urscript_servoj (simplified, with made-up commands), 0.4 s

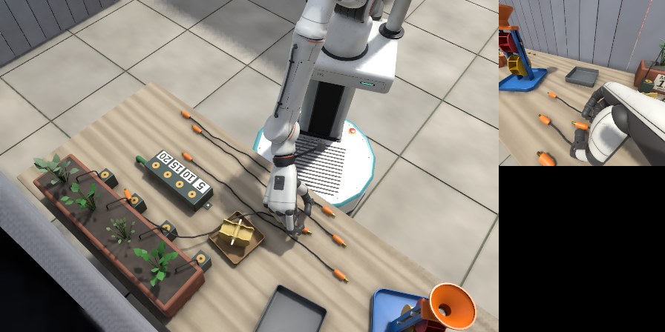R joints 15 46 112 -49 -39 81, 675 6 35, 10 53 -84, 98 -19 0, 17, tips 24 40 155, 25 93 157, 9 62 105, -14 57 94, -30 56 85. Torso joints 585. Base. Camera 1199 -40 1086, -53 -13 -83, -26 96 1
servoj([0.2636, 0.8050, 1.9614, -0.8525, -0.6806, 1.4206])
rq_move(224)
set_thumb([0.024, 0.040, 0.155])
set_index([0.025, 0.093, 0.157])
set_middle([0.009, 0.062, 0.105])
set_ring([-0.014, 0.057, 0.094])
set_little([-0.030, 0.056, 0.085])
set_torso([0.585])
set_base([0.000, 0.000, 0.0000])

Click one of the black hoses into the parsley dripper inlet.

servoj([0.2607, 0.8194, 1.9558, -0.8285, -0.6814, 1.3998])
rq_move(225)
